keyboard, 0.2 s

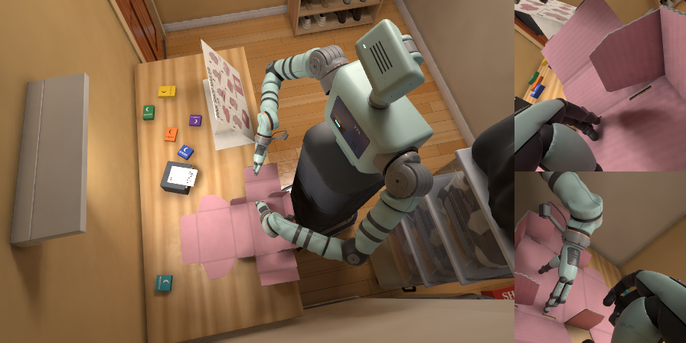R -17 1149 481, -8 97 -23, -34 -24 -91, 28, tips 13 11 90, 13 68 91, 5 36 62. L 0 1285 334, -1 100 1, 50 1 -87, 79, tips 13 11 103, 18 -89 104, 5 -72 105. Base. Camera 1300, -2 93 38, 100 2 0

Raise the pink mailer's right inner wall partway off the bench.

L> z2 middle 0 -9 -3
